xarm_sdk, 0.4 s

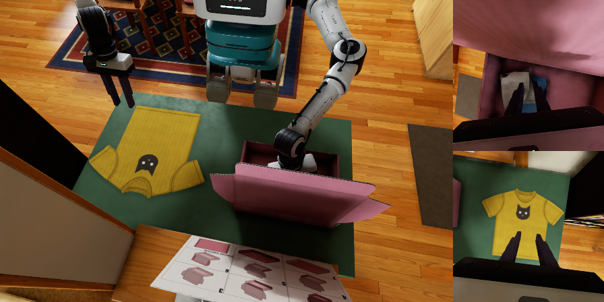R 507 -300 251, 21 0 -98, 0 -100 0, 40. L 642 295 77, 13 24 -96, 36 -92 -18, 24. Base. Camera 968 180 903, -46 -15 -87, -22 97 -5
right.set_servo_cartesian([507.2, -300.3, 250.7, 179.9, -11.9, 0.0])
right.set_gripper_position(267)
left.set_servo_cartesian([641.8, 295.0, 76.7, -169.4, -12.0, 19.0])
left.set_gripper_position(161)
base.move(0.0, 0.0, 0.0)

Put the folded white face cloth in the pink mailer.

right.set_servo_cartesian([507.4, -300.1, 251.1, 179.9, -11.9, 0.1])
left.set_servo_cartesian([618.8, 303.7, 102.4, -175.0, -5.7, 9.2])
left.set_gripper_position(201)
